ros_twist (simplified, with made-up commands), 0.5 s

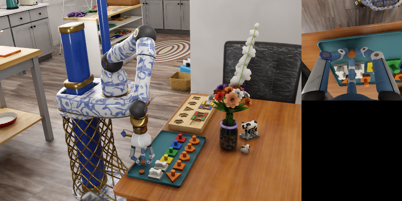R 366 -333 768, 1 1 -100, 60 80 1, 20, tips 0 -18 146, 16 9 146, -15 9 146. Base. Camera 943 -1432 1604, -39 83 -41, 91 40 -6

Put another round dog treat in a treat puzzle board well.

twist: {linear: {x: 0.044, y: 0.238, z: 0.062}, angular: {x: 0.00, y: 0.00, z: 0.09}}
gripper: {position: 0.005}
thumb: {thumb_x: 0.000, thumb_y: 0.000, thumb_z: 0.000}
index: {index_x: 0.000, index_y: 0.000, index_z: 0.000}
middle: {middle_x: 0.000, middle_y: 0.000, middle_z: 0.000}
cmd_vel: {linear: {x: 0.000, y: 0.000}, angular: {z: 0.000}}
